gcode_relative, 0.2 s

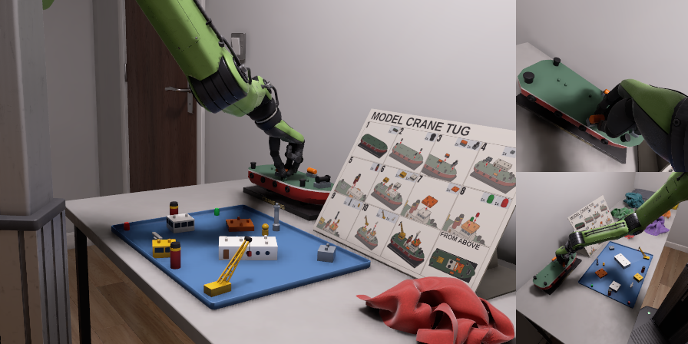R 496 -477 94, 0 -1 -100, 56 -83 1, 0, tips 11 41 122, 25 58 126, 6 54 124, -10 43 56. Base. Camera -889 -443 397, 98 2 -22, 3 -100 2

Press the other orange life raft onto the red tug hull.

G91 G1 X-0.7 Y0.2 Z0.1
M100 (thumb) 1.3 0.6 -0.9
M100 (index) 1.1 2.4 1.4
